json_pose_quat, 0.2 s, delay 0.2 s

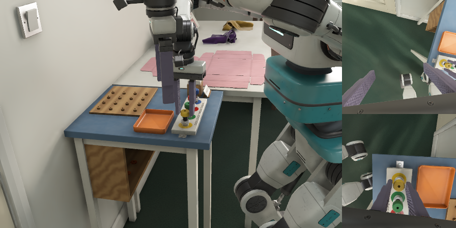R 400 -76 69, 0 0 -100, 90 -43 0, 35. L 481 166 258, 0 0 -100, 0 -100 0, 128. Base. Camera 544 917 561, -9 -89 -45, -99 12 -4
{"right": {"position": [0.400, -0.076, 0.069], "rotation": [0.002, -0.847, -0.532, -0.001], "gripper": 0.035}, "left": {"position": [0.481, 0.166, 0.258], "rotation": [0.000, 1.000, 0.000, 0.000], "gripper": 0.128}, "base": [0.000, 0.000, 0.000]}

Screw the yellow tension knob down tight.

{"right": {"position": [0.399, -0.076, 0.068], "rotation": [-0.001, -0.847, -0.532, 0.002], "gripper": 0.021}}
